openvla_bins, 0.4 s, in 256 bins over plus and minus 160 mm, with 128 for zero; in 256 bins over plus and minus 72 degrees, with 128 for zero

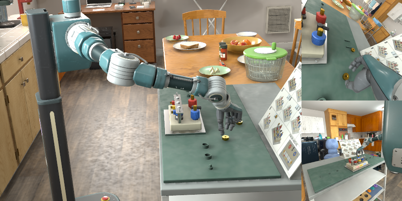R 283 108 1580, 5 93 36, 61 -32 73, 36, tips 15 22 124, 23 72 125, 6 72 125, -10 40 66, -21 39 60. Base. Camera 1548, -5 -93 -36

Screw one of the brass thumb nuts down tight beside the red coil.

128 131 129 128 128 128 95 128 128 128 128 128 128 128 128 128 128 128 128 128 128 128 128 128 128
